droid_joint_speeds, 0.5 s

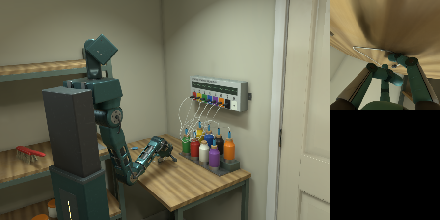R joints 1 8 110 8 -63 -130, 552 97 24, 36 61 -71, -84 55 4, 28, tips 0 29 106, 15 9 153, -17 10 153. Torso joints 596. Base. Camera -727 -948 755, 77 59 -25, 60 -80 -5

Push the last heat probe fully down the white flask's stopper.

[0.50, -0.22, 0.33, 0.28, -0.30, -0.27, 0.75, 0.000, 0.000, 0.000, 0.011, 0.006, -0.002, 0.000, 0.000, 0.000, 0.000, 0.000, 0.000, 0.000]
